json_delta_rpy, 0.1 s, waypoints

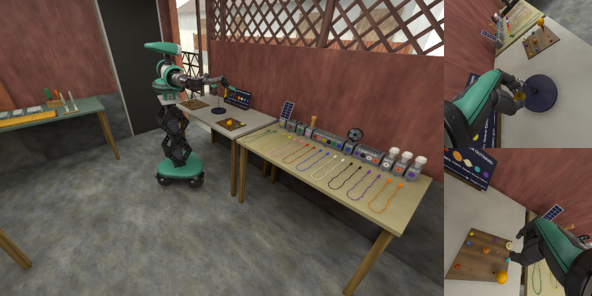R 500 -316 1071, 0 0 -100, 100 2 0, 20, tips 15 22 125, 15 72 125, 6 43 74, -10 40 66, -22 39 60. L 497 129 989, 5 -5 -100, -39 92 -6, 14, tips 15 -33 124, 23 -63 125, 5 -62 125, -10 -43 56, -22 -41 51. Base. Camera -320 -1976 1659, 34 78 -53, 92 -40 -1

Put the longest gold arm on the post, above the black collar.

{"right": {"position": {"x": -0.1, "y": 0.4, "z": -0.1}, "rotation": {"roll": 0.1, "pitch": 0.0, "yaw": 0.0}, "thumb": {"thumb_x": 0.2, "thumb_y": 0.5, "thumb_z": 0.0}, "index": {"index_x": 0.0, "index_y": 0.4, "index_z": 0.3}, "middle": {"middle_x": 0.0, "middle_y": 0.1, "middle_z": 0.5}, "ring": {"ring_x": -0.1, "ring_y": 1.1, "ring_z": -1.0}, "little": {"little_x": 0.5, "little_y": 0.0, "little_z": -0.5}}, "left": {"position": {"x": 48.9, "y": -48.9, "z": -1.6}, "rotation": {"roll": -0.1, "pitch": -0.7, "yaw": 0.2}, "grip": 0.00, "thumb": {"thumb_x": 3.5, "thumb_y": -28.1, "thumb_z": -12.5}, "index": {"index_x": -2.2, "index_y": 15.9, "index_z": -5.9}, "middle": {"middle_x": 0.1, "middle_y": 14.5, "middle_z": -6.9}, "ring": {"ring_x": -0.1, "ring_y": -0.2, "ring_z": -0.1}, "little": {"little_x": 0.7, "little_y": 0.8, "little_z": 0.7}}, "base": {"forward": 0.1, "left": 0.7, "turn_left": 0.0}}
